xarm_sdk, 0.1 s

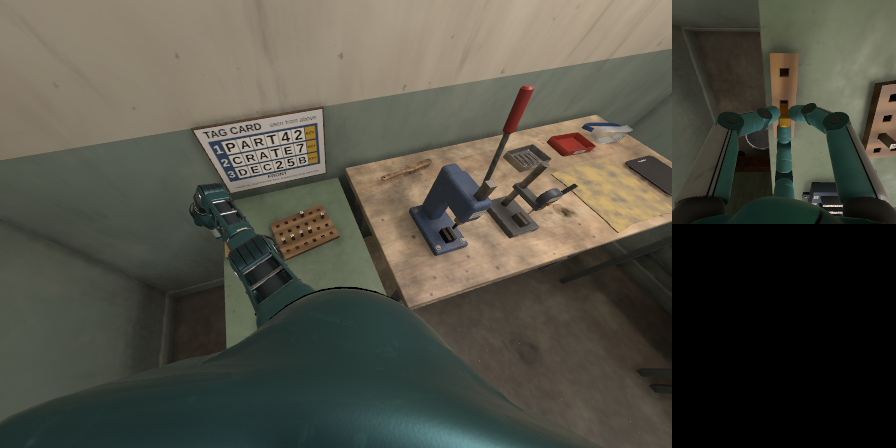R 469 471 83, 5 3 -100, -10 -99 -3, 13, tips 0 -14 152, 13 8 152, -12 7 152. Base. Camera 99 9 787, 53 7 -84, 12 -99 0
arm.set_servo_cartesian([469.2, 471.0, 83.2, -178.2, -2.8, -5.9])
arm.set_gripper_position(73)
arm.move_thumb(0.0, -14.3, 152.0)
arm.move_index(13.3, 7.7, 151.9)
arm.move_middle(-12.4, 7.2, 151.9)
base.move(0.0, 0.0, 0.0)

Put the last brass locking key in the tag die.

arm.set_servo_cartesian([461.6, 462.1, 113.7, -178.2, -2.7, 1.4])
arm.set_gripper_position(0)
arm.move_thumb(0.0, -8.1, 149.0)
arm.move_index(5.3, 2.7, 148.0)
arm.move_middle(-4.8, 2.6, 147.7)
base.move(0.0, -0.1, 0.0)
